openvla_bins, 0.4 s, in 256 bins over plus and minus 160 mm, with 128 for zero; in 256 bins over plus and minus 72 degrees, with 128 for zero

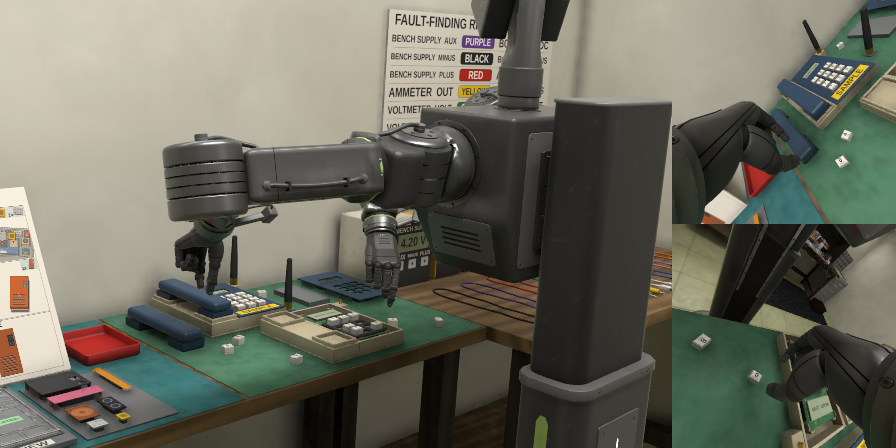R 96 134 1640, -5 97 22, 11 22 -97, 21, tips 12 16 105, 13 62 105, 5 37 63, -9 33 55, -18 32 50. L -214 99 1451, -5 98 21, 55 20 -81, 12, tips 12 -22 105, 13 -57 106, 5 -36 62, -9 -34 55, -19 -34 49. Base. Camera 526, 5 -98 -21

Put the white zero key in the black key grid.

128 138 132 128 129 128 66 128 128 128 128 128 128 128 128 128 128 128 128 128 128 128 128 128 128 128 128 128 39 128 128 128 128 128 128 128 128 128 128 128 128 128 128 128 128 128 128
